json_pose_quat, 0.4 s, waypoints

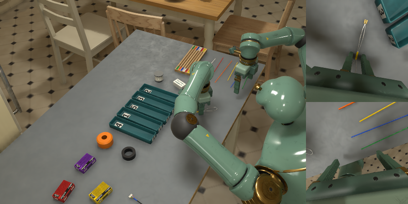R 503 -219 51, 0 0 -100, 0 -100 0, 110. L 586 -6 12, 0 0 -100, 78 -63 0, 24. Camera 52 844 1032, 49 -52 -70, -76 -64 -6
{"right": {"position": [0.503, -0.219, 0.051], "rotation": [0.000, 1.000, 0.000, 0.000], "gripper": 0.110}, "left": {"position": [0.586, -0.006, 0.012], "rotation": [0.000, -0.902, -0.432, 0.001], "gripper": 0.024}}

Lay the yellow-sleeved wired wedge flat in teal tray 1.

{"right": {"position": [0.504, -0.219, 0.051]}, "left": {"position": [0.585, -0.006, 0.011], "rotation": [0.001, -0.902, -0.432, 0.002], "gripper": 0.007}}
